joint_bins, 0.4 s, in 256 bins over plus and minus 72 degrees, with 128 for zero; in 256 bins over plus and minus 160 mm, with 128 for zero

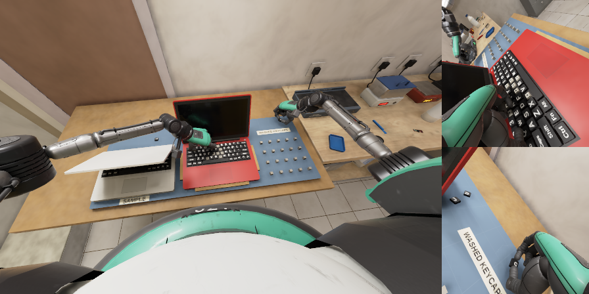R joints 30 43 -32 63 72 -47 -35, 550 -363 895, 0 0 -100, 89 46 0, 5, tips 18 32 107, 18 59 108, 6 44 65, -10 41 58, -22 41 52. L joints 60 34 -92 86 82 -41 -45, 428 36 883, 12 10 -99, -1 99 10, 26, tips 16 -17 107, 17 -73 104, 7 -44 74, -10 -40 66, -21 -39 60. Torso joints 420. Base. Head -7 58. Camera 69 -8 1466, 53 -6 -85, -11 -99 0

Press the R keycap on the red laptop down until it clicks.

133 123 127 122 143 110 86 0 128 128 128 128 128 128 128 128 128 128 128 128 128 128 128 136 143 130 144 137 121 128 77 128 128 128 128 129 128 128 128 128 128 128 128 128 128 128 127 128 128 128 128 128
